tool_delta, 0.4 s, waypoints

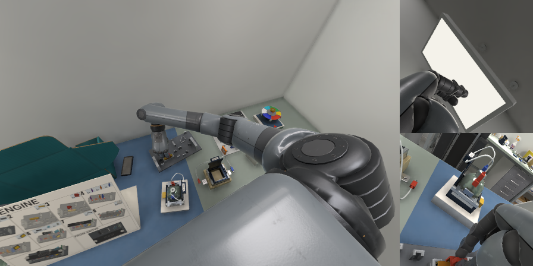R -165 655 346, 1 100 -3, 6 -3 -100, 0, tips 17 39 123, 24 54 124, 6 45 64, -14 43 56. L -417 -138 53, 39 -76 53, 87 48 5, 96, tips 17 13 122, 29 -106 123, 6 -107 125, -18 -107 121. Base. Head -30 54. Camera 1576, 0 81 59, 100 0 0

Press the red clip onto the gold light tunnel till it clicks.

R499500502t504512496i499489495m500500500r500500500 L499500500 B500500500
